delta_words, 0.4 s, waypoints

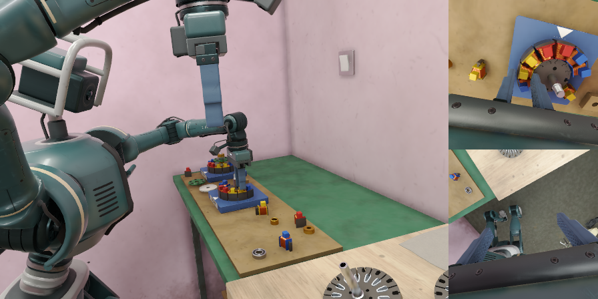R -19 55 469, 0 100 0, 3 0 -100, 110. L 19 376 1077, 0 100 0, -27 0 96, 27. Base. Camera 465, -2 23 97, 100 10 0

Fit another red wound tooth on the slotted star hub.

R right 0 L right 42 up 34 near 50 cw 1 B500500500
